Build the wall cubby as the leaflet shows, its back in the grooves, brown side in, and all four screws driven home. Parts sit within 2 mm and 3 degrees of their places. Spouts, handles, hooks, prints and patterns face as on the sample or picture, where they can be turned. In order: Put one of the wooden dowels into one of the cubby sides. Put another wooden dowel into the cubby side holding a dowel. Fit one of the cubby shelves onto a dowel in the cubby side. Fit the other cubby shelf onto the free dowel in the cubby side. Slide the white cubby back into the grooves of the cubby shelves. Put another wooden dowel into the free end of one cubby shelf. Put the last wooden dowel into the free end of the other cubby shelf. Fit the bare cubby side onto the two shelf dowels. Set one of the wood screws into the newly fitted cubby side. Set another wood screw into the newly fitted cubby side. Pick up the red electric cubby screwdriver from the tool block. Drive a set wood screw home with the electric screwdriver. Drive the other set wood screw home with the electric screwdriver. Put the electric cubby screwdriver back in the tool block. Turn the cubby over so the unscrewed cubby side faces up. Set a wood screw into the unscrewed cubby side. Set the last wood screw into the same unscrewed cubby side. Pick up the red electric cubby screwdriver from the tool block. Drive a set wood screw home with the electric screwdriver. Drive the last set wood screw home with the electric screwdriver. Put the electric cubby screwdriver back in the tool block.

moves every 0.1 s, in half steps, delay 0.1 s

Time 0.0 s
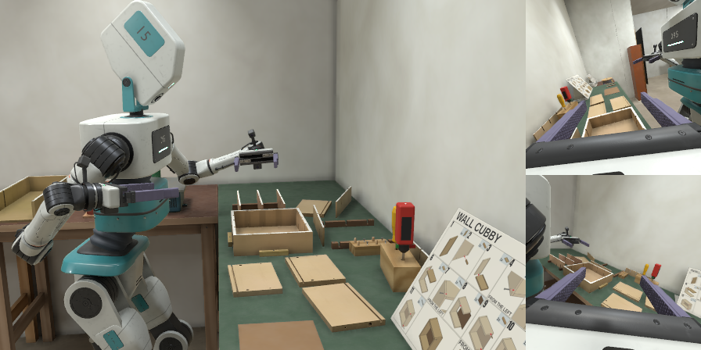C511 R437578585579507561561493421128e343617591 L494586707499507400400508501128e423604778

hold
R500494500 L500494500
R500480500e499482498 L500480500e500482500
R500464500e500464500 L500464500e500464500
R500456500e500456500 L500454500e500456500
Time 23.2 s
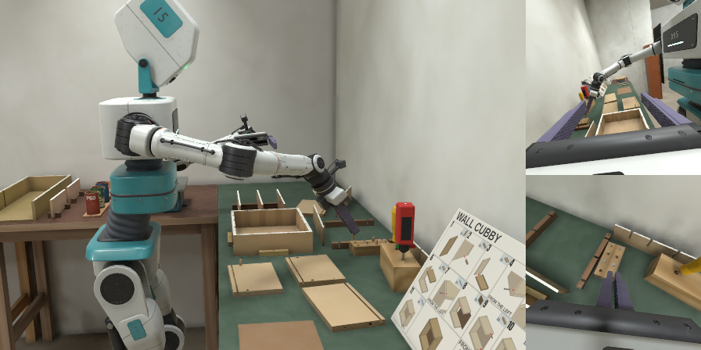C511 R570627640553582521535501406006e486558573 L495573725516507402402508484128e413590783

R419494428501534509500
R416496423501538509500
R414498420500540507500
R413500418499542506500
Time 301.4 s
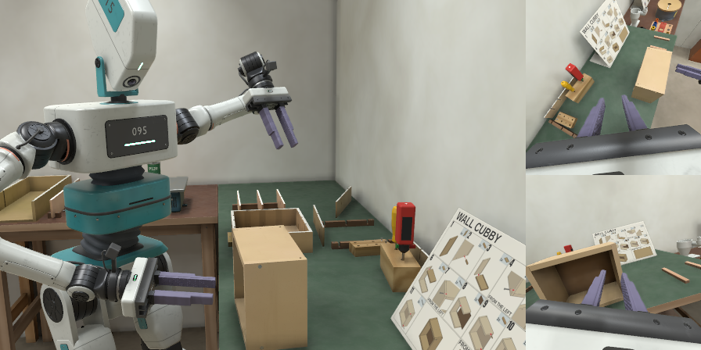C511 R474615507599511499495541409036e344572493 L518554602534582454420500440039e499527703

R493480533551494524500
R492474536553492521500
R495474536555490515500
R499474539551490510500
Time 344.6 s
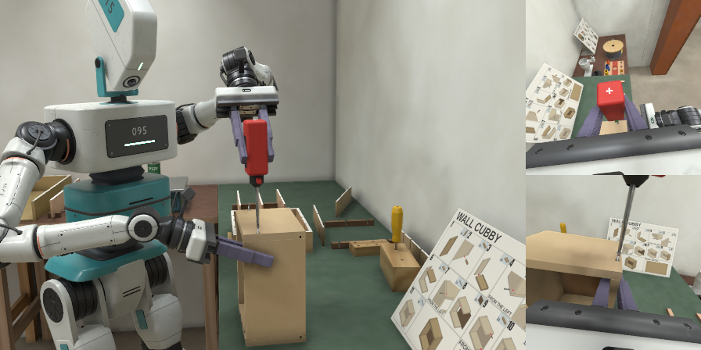C511 R505600510593534512513500401015e367584496 L499546504516570430402500479041e500513624

L503530493
hold
hold
L502530492
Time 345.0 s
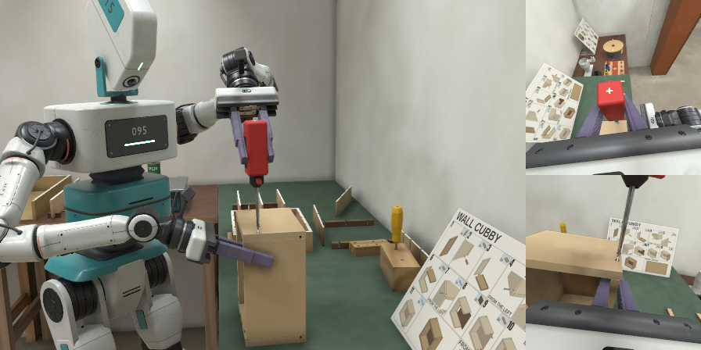C511 R505600510593534512513500401015e368584496 L499546504516570430402500479041e500513624

hold
hold
hold
L503528493
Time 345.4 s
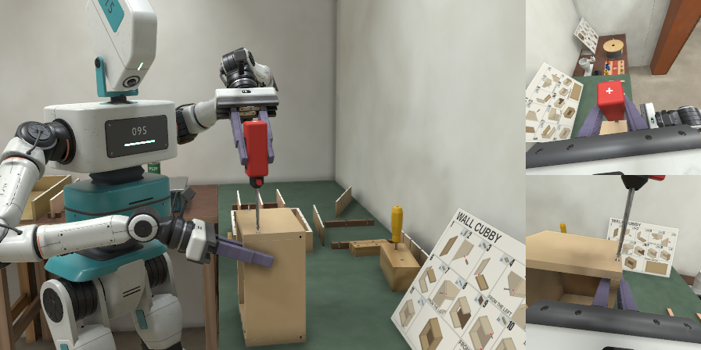C511 R505600510593534512513500401015e368584496 L499547504516570431402500478041e500513624

hold
L502528492
L500528493
hold
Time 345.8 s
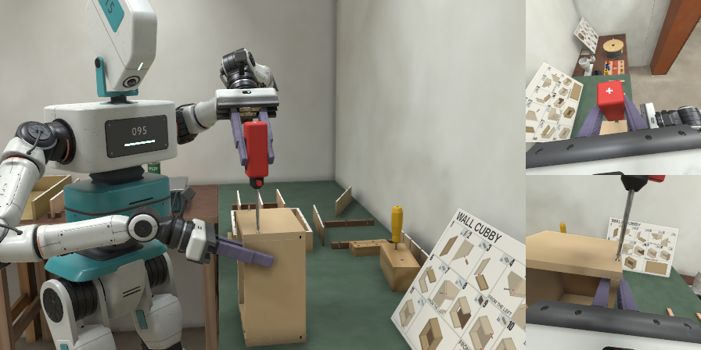C511 R505600510593534512513500401015e367584496 L499547504516570431402500478041e500514624

L503528493
L503528493
hold
L500528493
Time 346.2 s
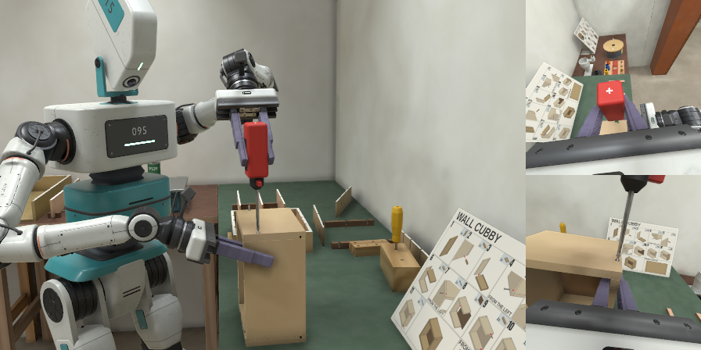C511 R505600510593534512512500401015e367584496 L499547504516570431402500478041e501514624

hold
L500528493
hold
L502528492
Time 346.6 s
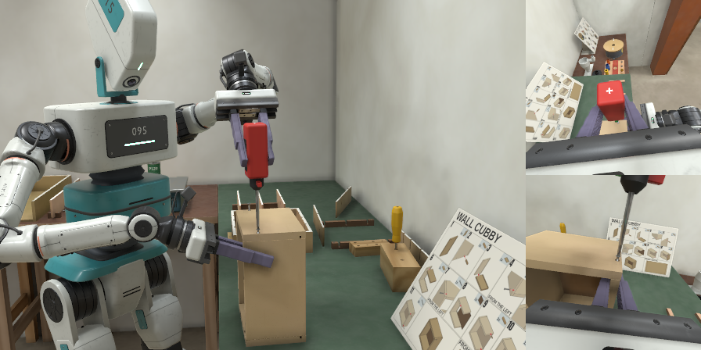C511 R505600510593534512512500401015e367584496 L499548504516570431402500478041e501514624

hold
hold
L501528494
L501528494
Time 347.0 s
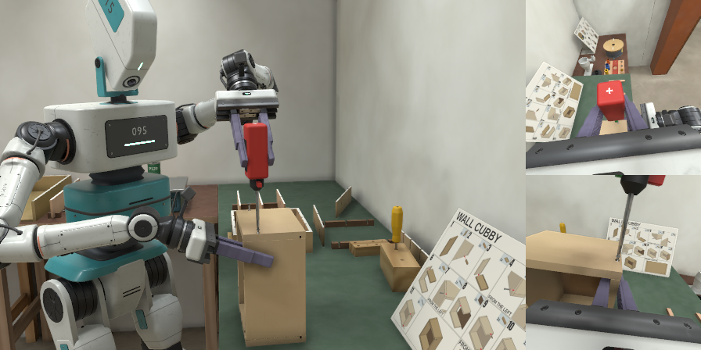C511 R505600510593534512512500401015e367584496 L499548504516570431402500478041e501514623

hold
L502530492
hold
hold
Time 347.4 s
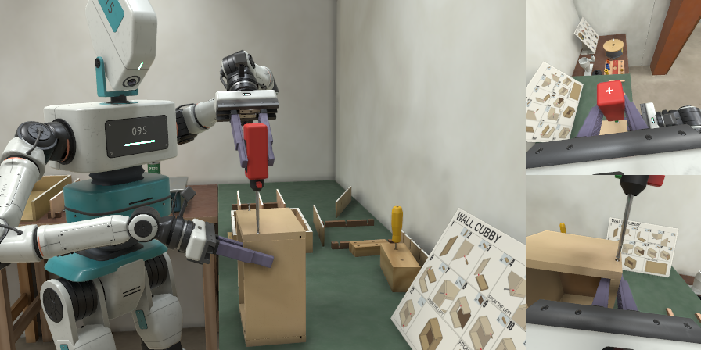C511 R505600510593534512512500401015e368584496 L499548504516570431402500478041e501514624

L500530493
hold
hold
L503530493
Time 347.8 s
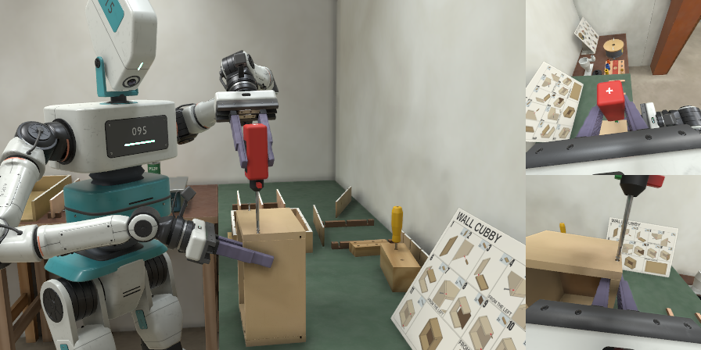C511 R505600510593534512512500401015e368585496 L499548504516570431402501478041e501514624

hold
hold
L500530493
hold
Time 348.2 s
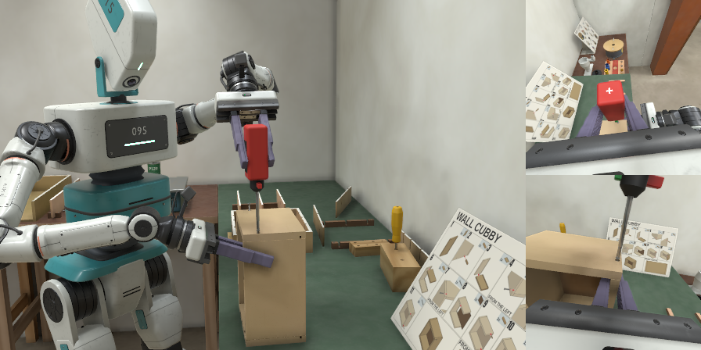C511 R505600510593534512512500401015e368585496 L499549504516570431402500478041e501514624

L500532493
hold
hold
hold
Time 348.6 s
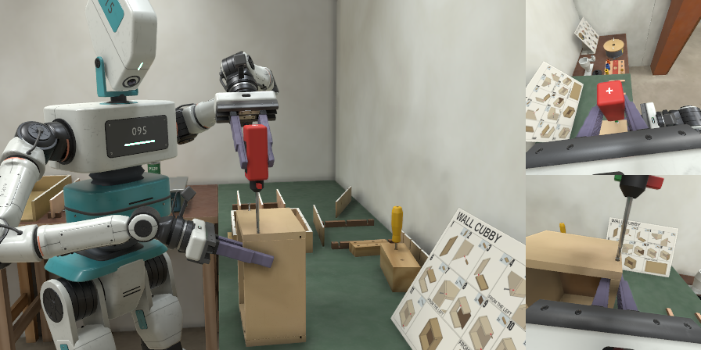C511 R505600510593534512512500401015e368585496 L499549504516570430402500478041e501514624

L502532492
hold
hold
L500532493
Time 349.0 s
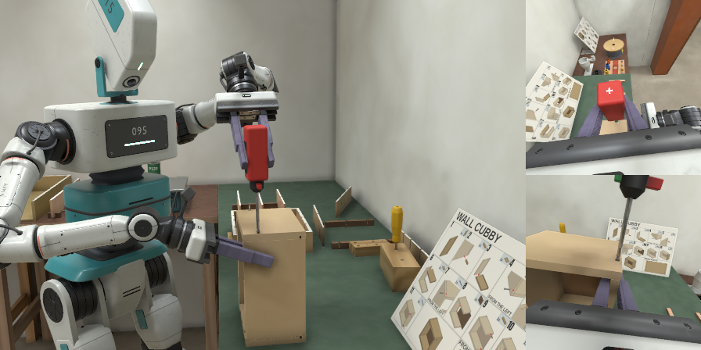C511 R505600510593534511512500401015e368585497 L499549504516570431402500478041e501514624

hold
hold
L502532492
hold
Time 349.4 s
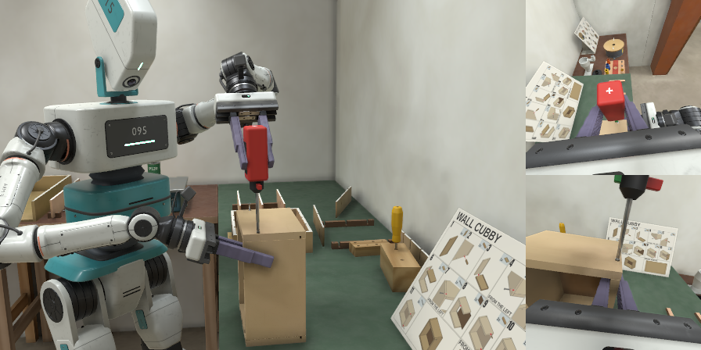C511 R505600510593534511512500401015e368585497 L499549504516570431402501478041e501514624

hold
hold
hold
hold
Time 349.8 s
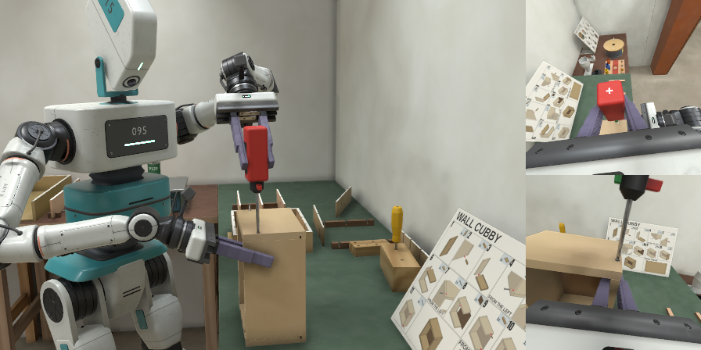C511 R505600510593534511512500401015e368585497 L499549504516570431402500478041e501514624

hold
hold
hold
hold
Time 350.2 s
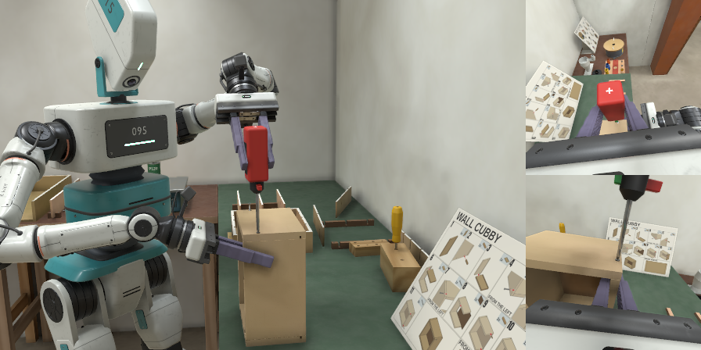C511 R505600510593534511512500401015e368585497 L499549504516570431403500478041e501514624

L500530493
hold
hold
hold
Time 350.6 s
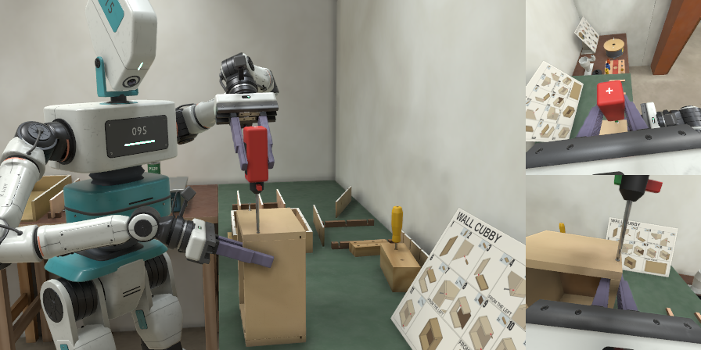C511 R505600510593534511512500401015e368585497 L499550504516570431403501478041e501514624

hold
hold
L501530494
hold
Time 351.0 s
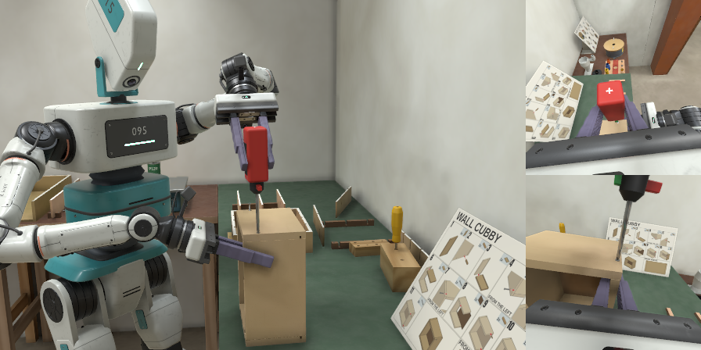C511 R505600510593534511512500401015e368585497 L499550504516570431403500478041e501514624

hold
hold
hold
hold
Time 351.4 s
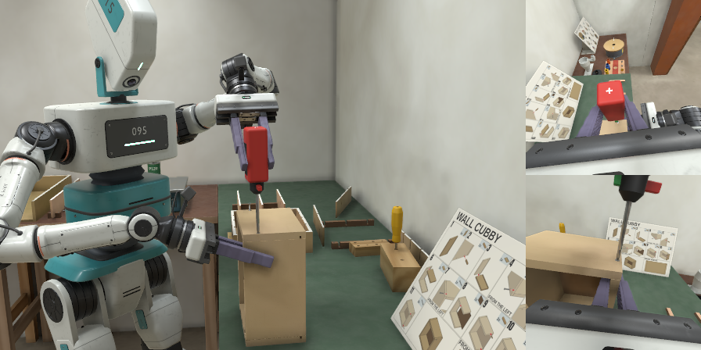C511 R505600510593534511512500401015e368585497 L499550504516570430403500478041e501514624

hold
hold
hold
hold
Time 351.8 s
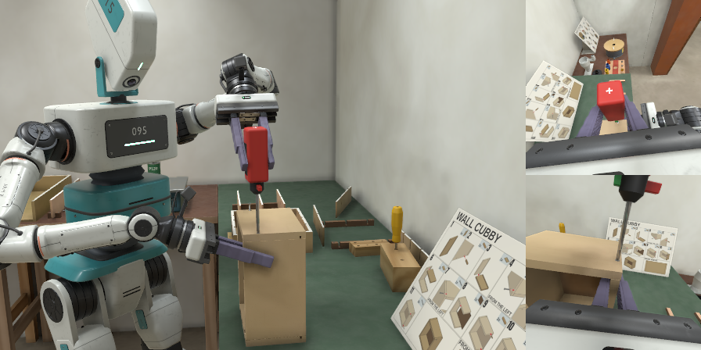C511 R505600510593534511512500401015e368585497 L499550504516570430403500478041e501514624

hold
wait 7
L500518496
L499504498
L499484498
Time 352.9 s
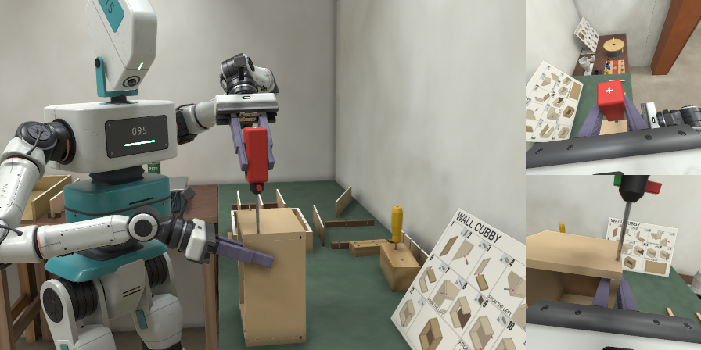C511 R505600510593534511512500401015e367585497 L499550504516570430402500478041e501514624

R500500500 L498464501
L498456501
L498466501
L500484500
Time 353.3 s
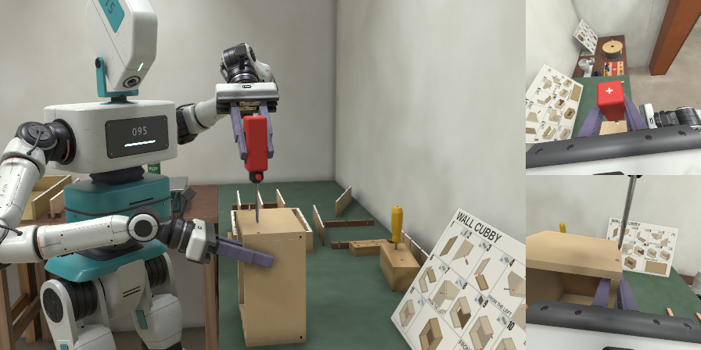C511 R505600510593534512512500401015e367585496 L499543504515570430402500479041e500513624

L500494500
hold
hold
L499490524
L499484550497498499500
